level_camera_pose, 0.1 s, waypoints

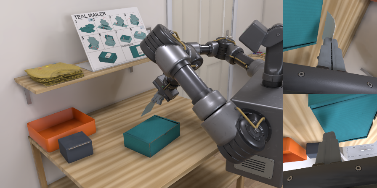R 58 559 1282, -41 82 -40, 73 4 -68, 0. L 34 503 1183, -50 74 44, -56 -67 49, 0. Camera 714, -2 37 93, 100 6 0
R515640570459582460573504432000 L508626546450574544444433549000

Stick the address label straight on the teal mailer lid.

R515645570458582460573504432000 L509632546450574544445433550000
